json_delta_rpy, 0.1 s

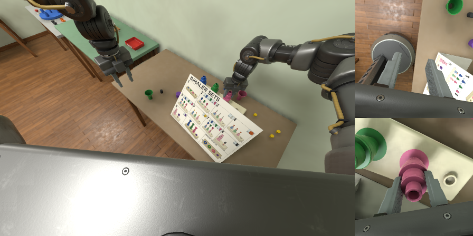R 605 -263 970, 0 0 -100, 0 -100 0, 35. L 470 261 1171, 0 0 -100, 71 -71 0, 40. Camera 114 6 1540, 47 4 -88, 9 -100 0

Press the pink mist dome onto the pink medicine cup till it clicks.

{"right": {"position": {"x": -0.9, "y": 0.0, "z": -4.2}, "grip": 0.22}}
